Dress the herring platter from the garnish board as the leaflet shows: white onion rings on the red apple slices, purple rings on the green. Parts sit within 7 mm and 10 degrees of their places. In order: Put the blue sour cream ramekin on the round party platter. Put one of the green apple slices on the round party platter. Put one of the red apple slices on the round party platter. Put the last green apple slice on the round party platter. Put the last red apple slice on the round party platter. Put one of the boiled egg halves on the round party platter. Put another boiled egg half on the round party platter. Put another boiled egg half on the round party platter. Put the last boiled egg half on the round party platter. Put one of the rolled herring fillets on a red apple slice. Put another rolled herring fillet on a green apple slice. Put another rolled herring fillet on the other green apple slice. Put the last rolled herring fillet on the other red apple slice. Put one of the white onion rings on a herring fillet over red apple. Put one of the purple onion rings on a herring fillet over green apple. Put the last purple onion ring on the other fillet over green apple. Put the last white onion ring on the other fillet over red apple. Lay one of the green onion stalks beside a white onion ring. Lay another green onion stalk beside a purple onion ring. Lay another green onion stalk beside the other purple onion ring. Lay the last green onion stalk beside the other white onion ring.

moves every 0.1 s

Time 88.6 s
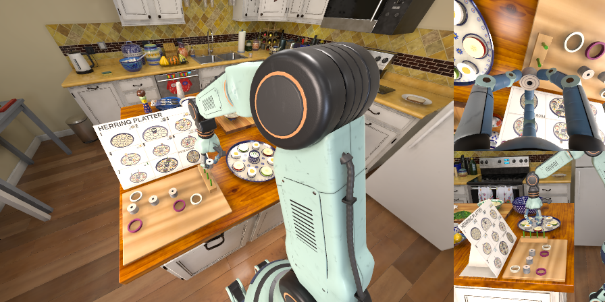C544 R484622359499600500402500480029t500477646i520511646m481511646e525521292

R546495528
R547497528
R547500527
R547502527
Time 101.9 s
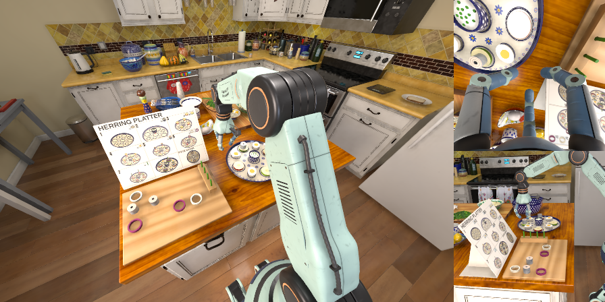C544 R495623387501600501402501480044t500470647i526515647m474515647e525532310

R461496468
R462497468
R461498467
R461499467
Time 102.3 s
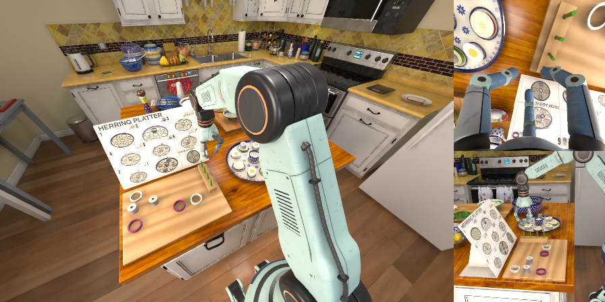C544 R480622374501600501402501480044t500470647i526515647m474515647e519528302

R461500467
R462501468
R462502468
R461503467
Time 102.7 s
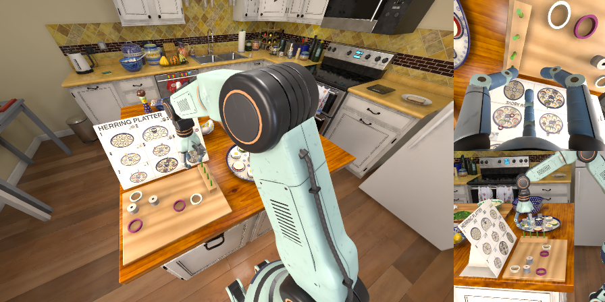C544 R463622360501600500402501480044t500470647i526515647m474515647e514527297

R462505467
R463506469
R462507468
R462508469
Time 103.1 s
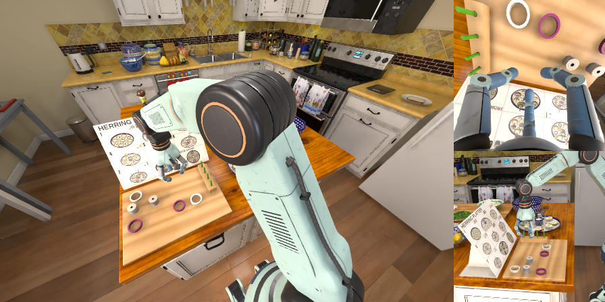C544 R444625343501600500402501480044t500470647i526515647m474515647e506529293

R462510469
R464513469
R470516474
R477516481
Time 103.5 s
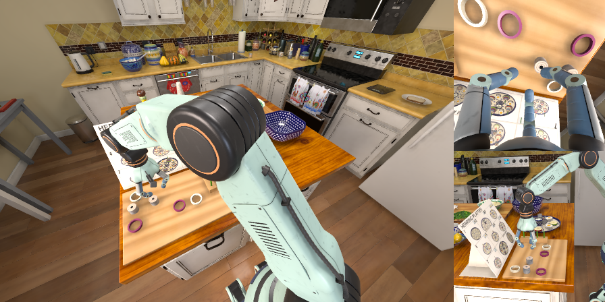C544 R429630331501600500402501480044t500470647i526515647m474515647e498533291

R486516488
R493513495
R497507498
hold
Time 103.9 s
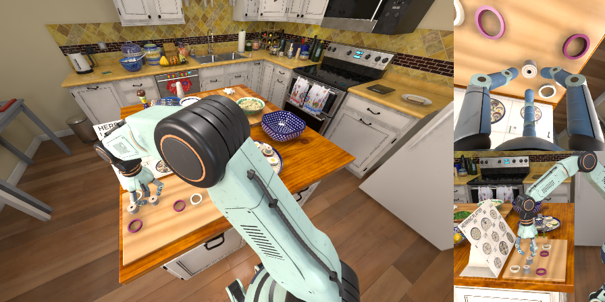C544 R424636327500600500402500480044t500470647i526515647m474515647e494536290

hold
R501500500
R501502500
R500509500
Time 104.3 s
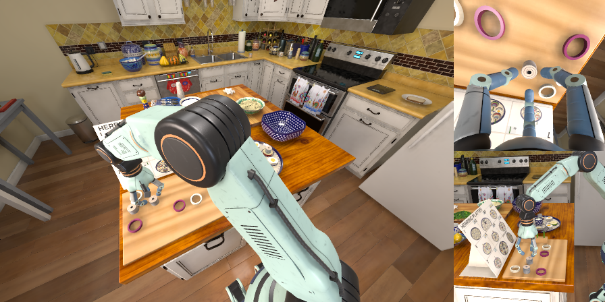C544 R424636327500600500402500480044t500470647i526515647m474515647e494536290

R500516500
R501519500
R501518500t500506500i495497500m506497500
R500513500t500502499i498499499m502499499
